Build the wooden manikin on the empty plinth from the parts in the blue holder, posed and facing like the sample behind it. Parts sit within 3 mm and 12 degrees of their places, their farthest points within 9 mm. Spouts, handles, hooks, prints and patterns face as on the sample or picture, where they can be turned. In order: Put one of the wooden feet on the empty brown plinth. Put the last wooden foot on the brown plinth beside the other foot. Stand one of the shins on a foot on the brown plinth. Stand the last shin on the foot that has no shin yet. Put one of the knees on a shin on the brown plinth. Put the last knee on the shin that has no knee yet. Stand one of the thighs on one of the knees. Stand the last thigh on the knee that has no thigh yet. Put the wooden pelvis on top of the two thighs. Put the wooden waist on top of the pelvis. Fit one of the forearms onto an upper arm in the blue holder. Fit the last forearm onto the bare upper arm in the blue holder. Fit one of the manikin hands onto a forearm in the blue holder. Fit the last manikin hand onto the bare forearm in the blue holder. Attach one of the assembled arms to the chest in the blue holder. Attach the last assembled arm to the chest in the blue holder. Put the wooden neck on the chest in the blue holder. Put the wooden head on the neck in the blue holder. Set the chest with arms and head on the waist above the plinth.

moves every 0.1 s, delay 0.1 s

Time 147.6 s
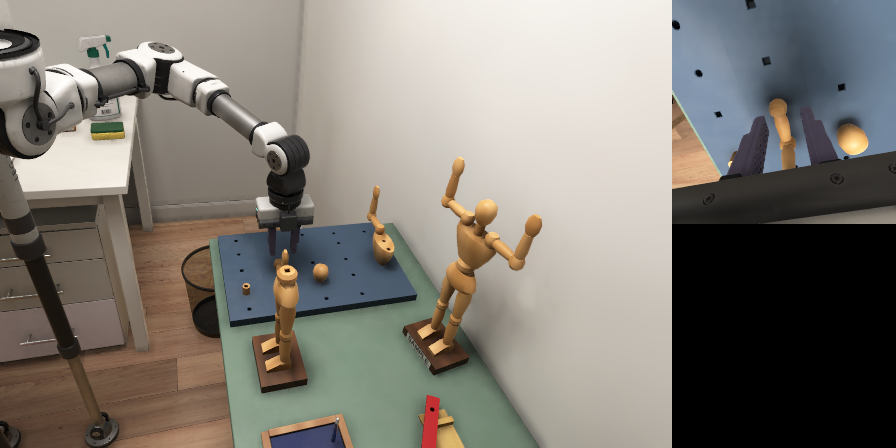C536 R485665439500600500595500530035e413588490

R498522499e500516498
R500511500e500509499
R500504500
hold
hold
R500500500500500500465
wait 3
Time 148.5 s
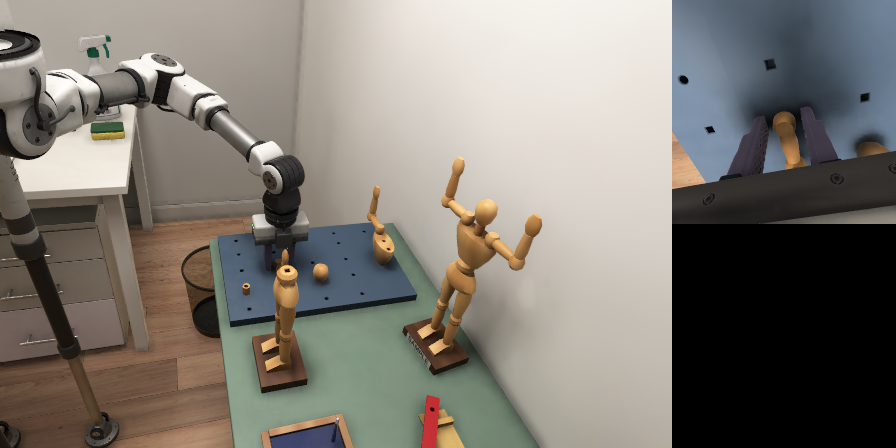C536 R484673439500600500595500530035e412594490

hold
hold
R500500500
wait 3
R500491500
R501480500
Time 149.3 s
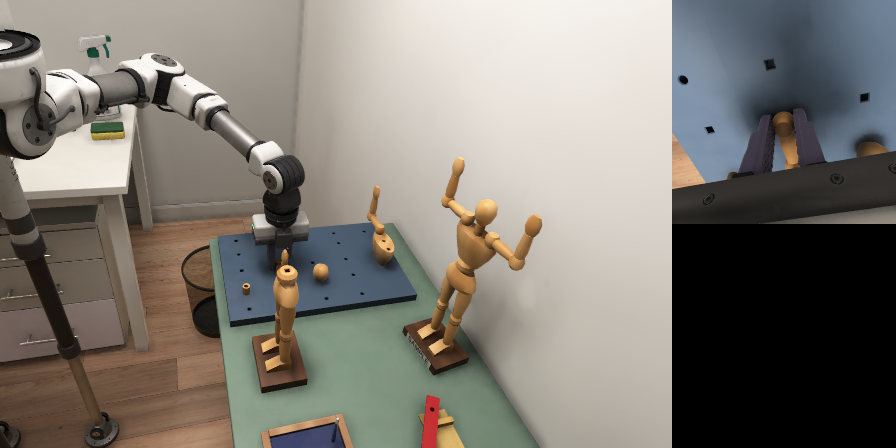C536 R484673439500600500595500530021e412594490

R506467501
R513459502
R526462504
R539469506
R547478507
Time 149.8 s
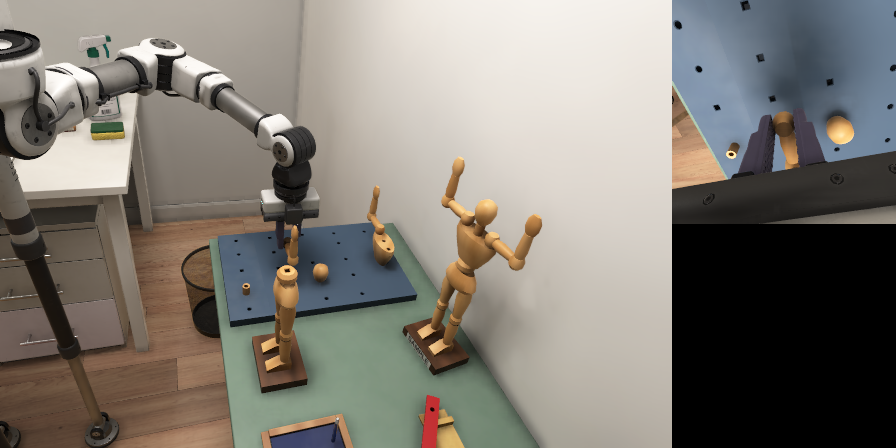C536 R490656440500600500595500530021e416585489

R550486507e536497484
R552492507e538501481
R553496507
R553499508
R553502508
